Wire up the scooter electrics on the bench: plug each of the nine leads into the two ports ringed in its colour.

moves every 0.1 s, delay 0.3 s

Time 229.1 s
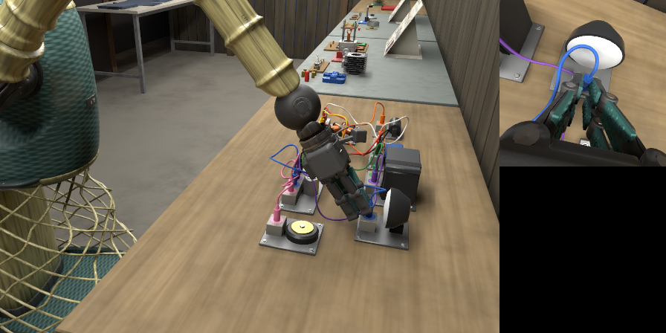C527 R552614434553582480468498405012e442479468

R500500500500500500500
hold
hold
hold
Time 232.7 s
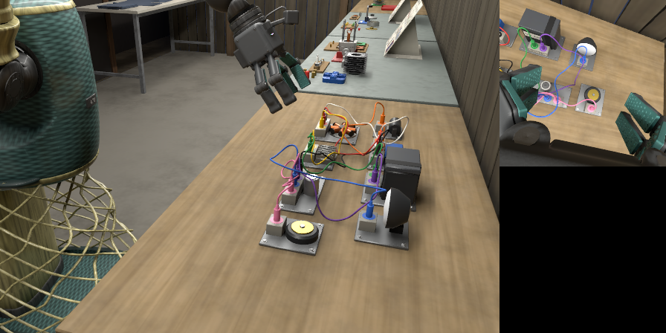C527 R519563446554582480468497405112e391445477

done
